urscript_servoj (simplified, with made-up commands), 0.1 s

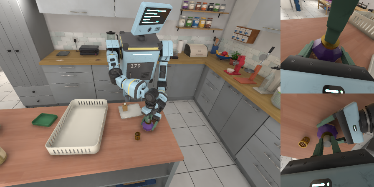R joints 94 6 -80 49 -105 88 -165, 607 -66 92, 0 0 -100, -46 89 0, 25. L joints 42 -7 -25 72 39 -36 143, 611 -70 27, 64 -67 -38, -72 -69 0, 80. Torso joints 480. Base. Camera 1198 -322 744, -79 24 -57, 25 97 6
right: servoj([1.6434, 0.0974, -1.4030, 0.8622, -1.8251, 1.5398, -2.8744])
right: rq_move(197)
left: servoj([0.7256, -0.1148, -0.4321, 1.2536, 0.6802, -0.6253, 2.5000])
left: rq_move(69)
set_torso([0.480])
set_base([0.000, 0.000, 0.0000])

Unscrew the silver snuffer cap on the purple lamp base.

right: servoj([1.6386, 0.0950, -1.3929, 0.8588, -1.8358, 1.5434, -2.6267])
right: rq_move(172)
left: servoj([0.7243, -0.1137, -0.4331, 1.2521, 0.6836, -0.6216, 2.4967])
left: rq_move(92)
